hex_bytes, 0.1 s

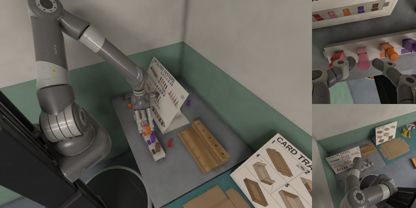R -96 722 602, 3 100 -7, 23 -7 -97, 31, tips 0 -28 175, 30 107 170, 0 26 178, -30 106 171. Base. Camera 831, -2 72 70, 100 3 0

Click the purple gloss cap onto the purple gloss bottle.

8008027E7800800800C818008008008008377D280080080080083C7CC800800800
